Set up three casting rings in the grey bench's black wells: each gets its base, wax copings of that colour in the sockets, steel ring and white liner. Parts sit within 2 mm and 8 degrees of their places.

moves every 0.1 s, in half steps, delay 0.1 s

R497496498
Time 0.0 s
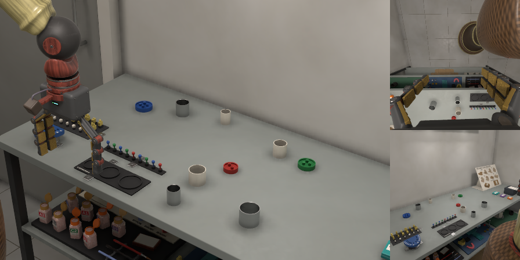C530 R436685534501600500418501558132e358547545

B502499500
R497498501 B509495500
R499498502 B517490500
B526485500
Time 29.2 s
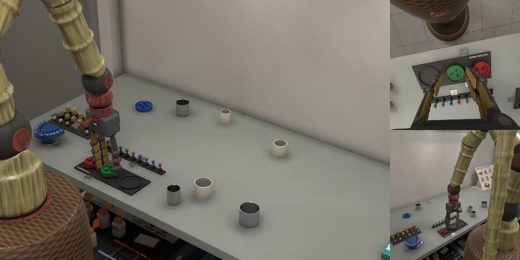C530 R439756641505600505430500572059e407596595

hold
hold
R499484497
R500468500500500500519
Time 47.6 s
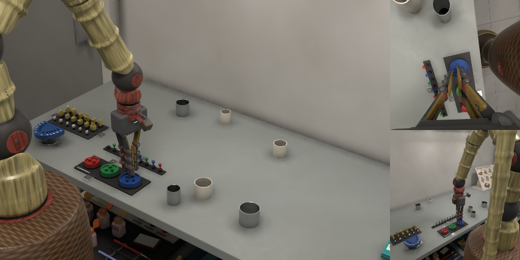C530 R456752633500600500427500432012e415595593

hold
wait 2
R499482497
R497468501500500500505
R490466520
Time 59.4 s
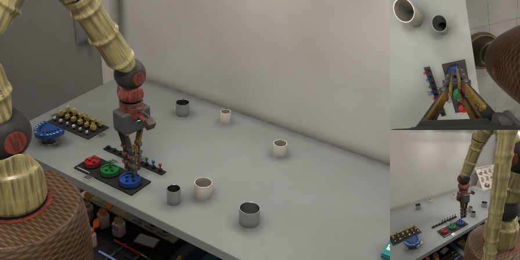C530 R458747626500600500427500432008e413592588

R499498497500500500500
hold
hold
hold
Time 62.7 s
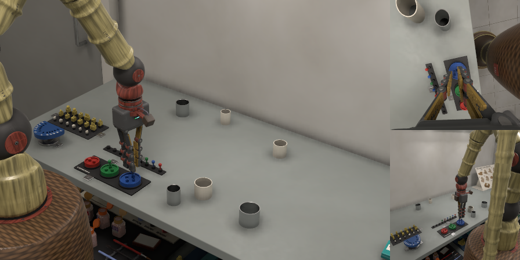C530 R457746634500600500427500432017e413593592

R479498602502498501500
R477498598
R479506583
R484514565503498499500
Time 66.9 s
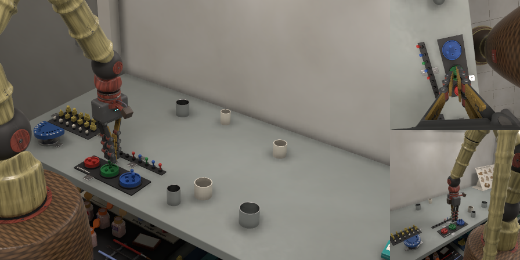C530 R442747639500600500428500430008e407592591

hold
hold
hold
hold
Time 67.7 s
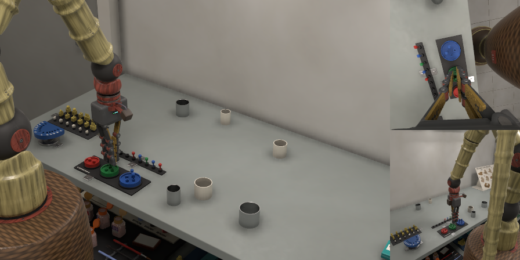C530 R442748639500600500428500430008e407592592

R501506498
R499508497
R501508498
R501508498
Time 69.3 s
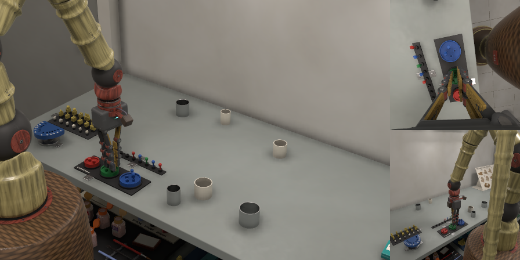C530 R442752639500600500428500430012e409594594

hold
hold
hold
hold
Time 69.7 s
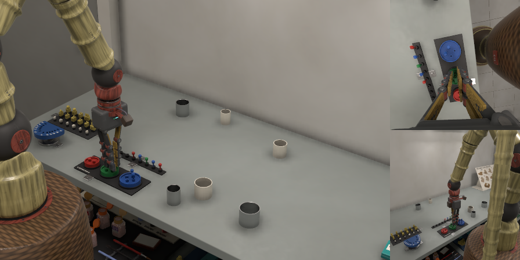C530 R442752639500600500428500430012e409594594

R499482497
R501468503502500501505
R512466523
R526476546500502500500
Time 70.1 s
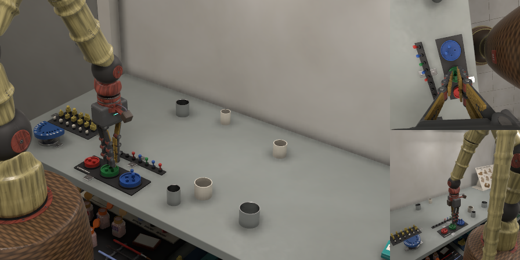C530 R443747641500600500428500430012e407592592

R538488569
R543496581500502500500
R539506575
R531514558
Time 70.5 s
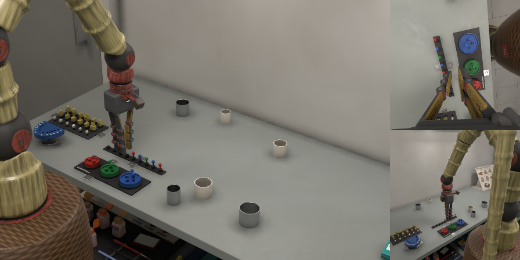C530 R451747657500600499427499431017e413596602

R517520531
R507520511503502499500
hold
R501502498
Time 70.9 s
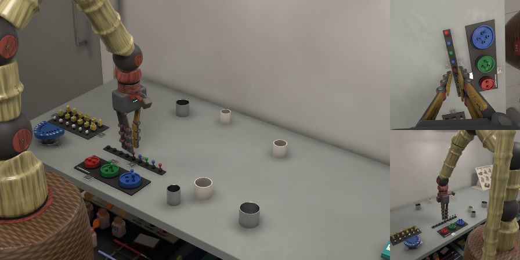C530 R453751661500600500427500432017e417599608

R499498497500500500500
R499498497
hold
hold
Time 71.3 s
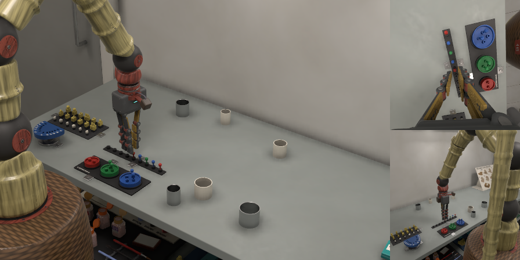C530 R453751661500600500427500432017e417599608

hold
R502504497
R502512497
R502516497
R501514498
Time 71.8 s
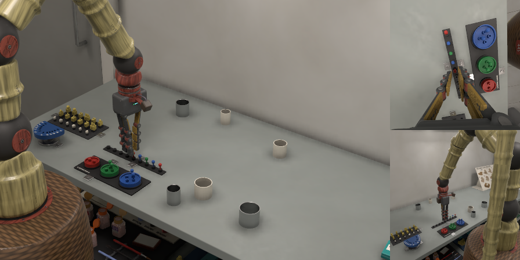C530 R453753661500600500427500432017e417600609

R501508498
hold
hold
R500496496500500500490
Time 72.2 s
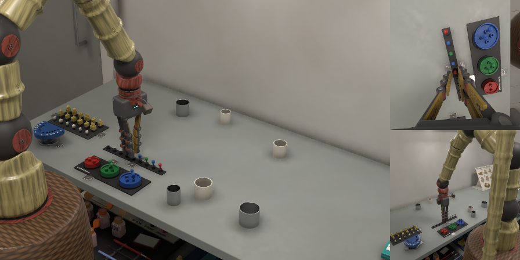C530 R454755661500600500427500432017e418601610

hold
hold
hold
hold
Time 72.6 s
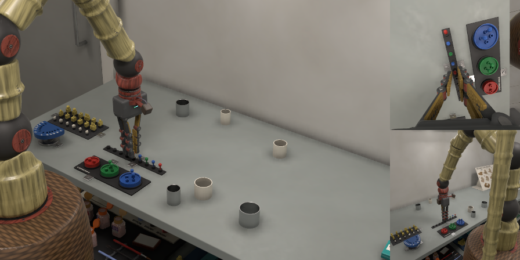C530 R454755661500600500427500432012e418601610

hold
hold
hold
R499476497
R495456497
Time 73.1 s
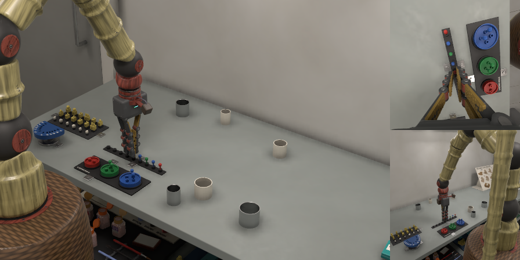C530 R453753661500600499427499432008e418601609

R474448489
R445458479
R420474471
R404490466
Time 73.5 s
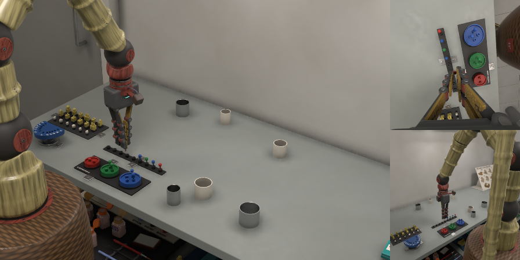C530 R446745659500600500427500432008e412596603

R406500467
R421502472
R447506480
R472512488
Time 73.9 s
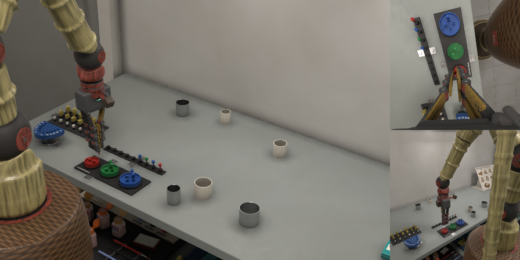C530 R427746652501600500427500432008e402592596

R490510494
hold
hold
hold
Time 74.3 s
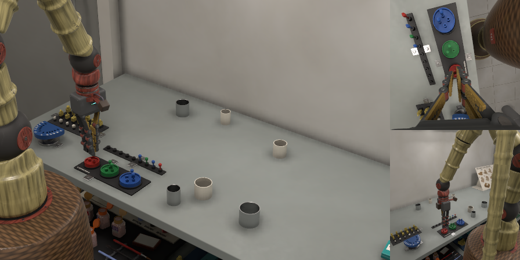C530 R425748652500600500427500432008e402593597

R499498497
R498502499
R498504499
R499506497
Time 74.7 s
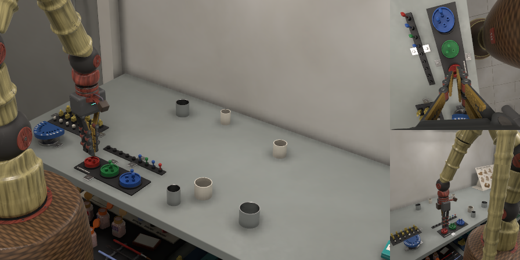C530 R425748652500600500427499432008e402593597

R501506498
R502506497
R499508497
R499508497
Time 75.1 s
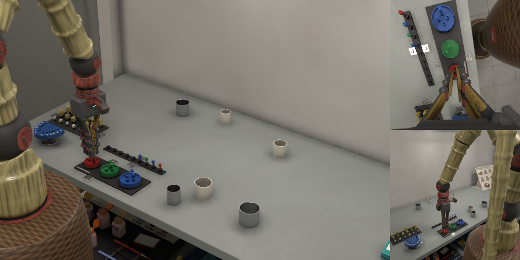C530 R425750652500600500427499432008e403594599

R501506498
hold
R499498497501500498504
hold
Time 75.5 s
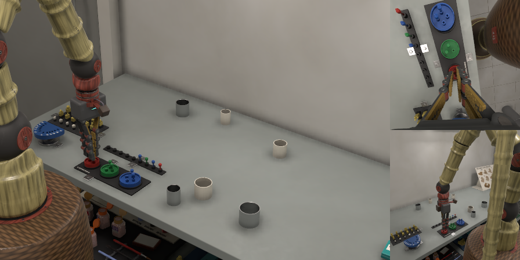C530 R425752652500600500427500432008e403595600

hold
R502498497
hold
hold
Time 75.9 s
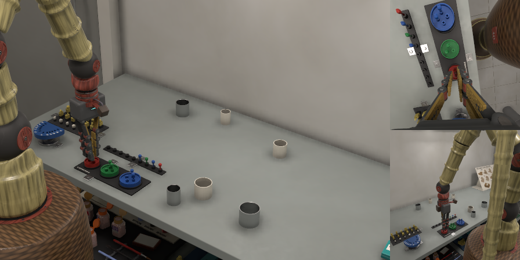C530 R425752652500600500427500432012e403595600

hold
hold
R499482497
R504466498500498500505
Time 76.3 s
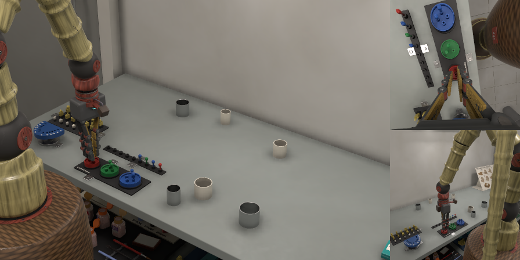C530 R425751652500600500427500432012e403594599

R525464501502490501500
R551476505499480502500
R576488510499472502500
R591494515500468500500
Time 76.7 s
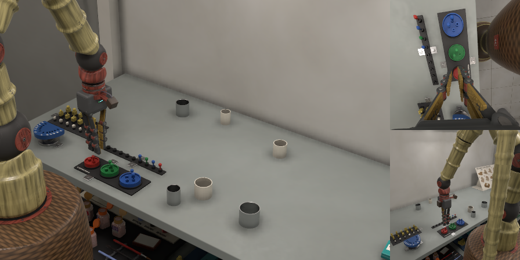C530 R432746653500600500434500425017e403593597

R595498512501468498500
R592500510501468498500
R579508508501472498500
R561516506501478498500
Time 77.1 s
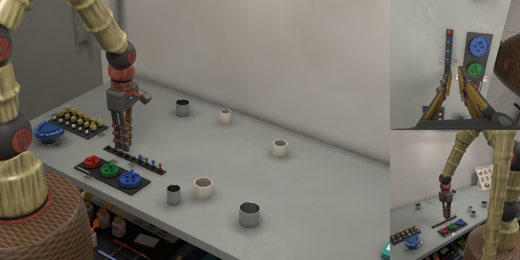C530 R453746656499600500455500411017e415596602

R536520503499484497500
R514520499499490497500
R504512498501494498500
hold
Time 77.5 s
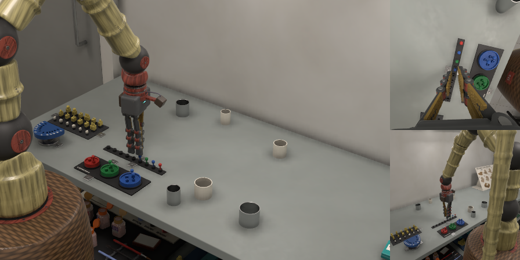C530 R458751657500600500463500407017e419599606

hold
R499504497
R499512497
R500518496
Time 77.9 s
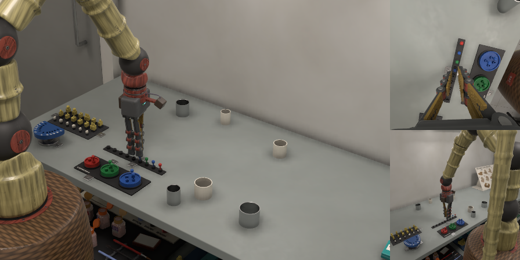C530 R458752657500600500463500407017e419599606

R500516496
R499508497
hold
hold
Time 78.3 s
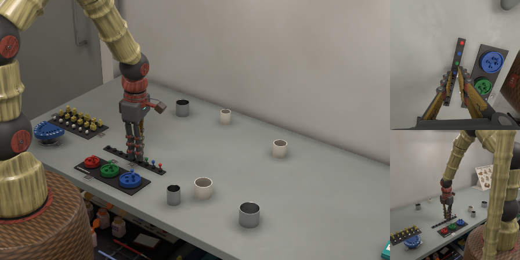C530 R458755657500600500463500407017e420601608

R499496497500500500490
hold
R501498498
hold
hold
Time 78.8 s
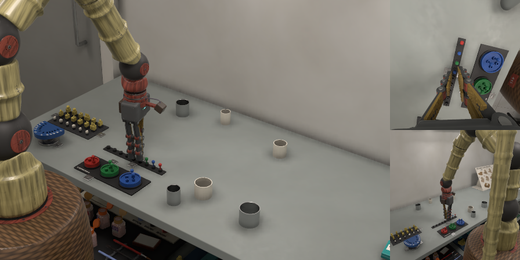C530 R458755657500600500463500407011e420601608

hold
hold
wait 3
R499476497
R500454493
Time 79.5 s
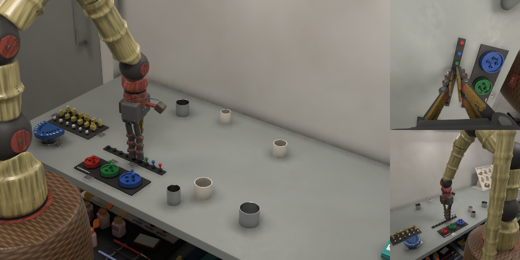C530 R458755657500600500463500407008e420601608

R494448471500494500500
R486458441500486500500
R479474413500480500500
R476488400500480500500
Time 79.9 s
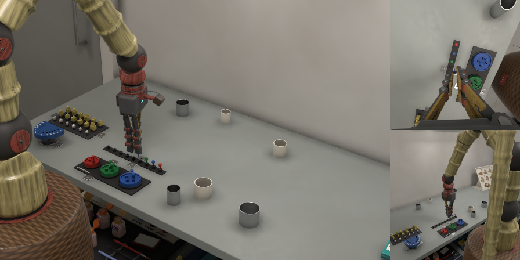C530 R456745649500600500469500405008e413594596

R476500400499480502500
R481502414499482502500
R487508443497488501500
R493512468498494499500
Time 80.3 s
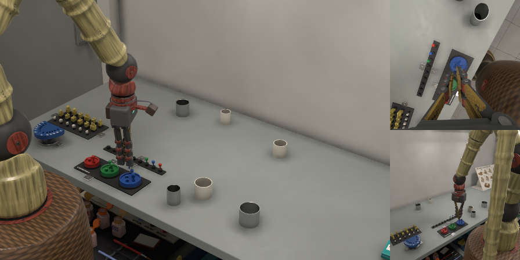C530 R452745631500600501481501402008e409591588

R497510486498496499500
hold
hold
hold
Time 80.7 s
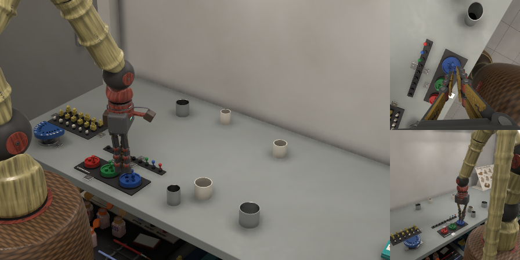C530 R451747627500600500484500401008e409592587

R499498497
R501502498
R501506498
R501508498
R501506498
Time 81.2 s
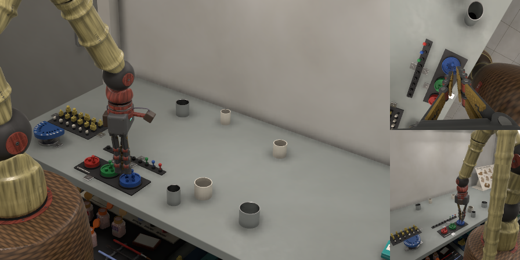C530 R451748627500600500484500401008e410592587

R501506498
R499508497
R499508497
R501506498
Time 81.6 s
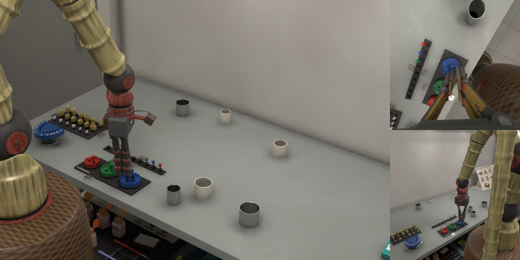C530 R451750627500600500484500401008e411593589

hold
R499500497500500500504
hold
hold
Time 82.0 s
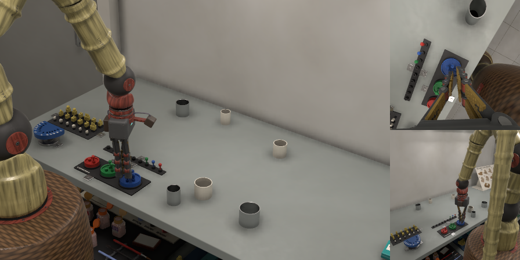C530 R451752627500600500484500401008e412594589

hold
hold
hold
hold
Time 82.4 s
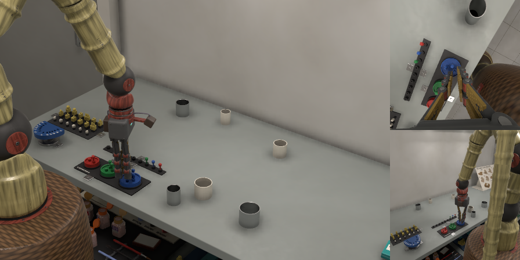C530 R451752627500600500484500401012e412594589

hold
hold
hold
hold
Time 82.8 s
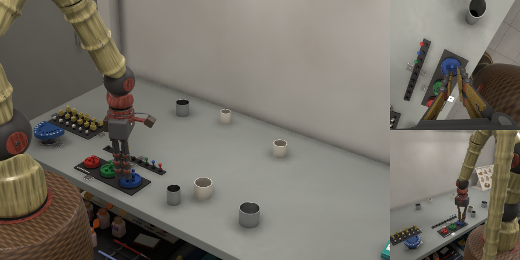C530 R451752627500600500484500401012e412594589

hold
R498482499
R501466503501500498505
R509456517498502485500
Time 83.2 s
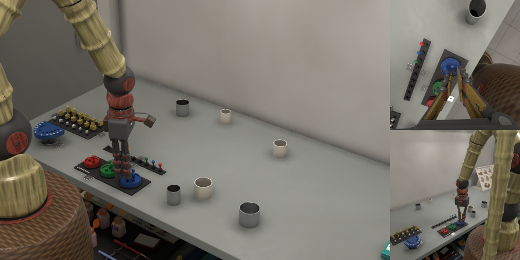C530 R451750627500600500484500401012e410592587

R516460535494504471500
R523474555494506464500
R527488567492506463500
R528498570493506461500
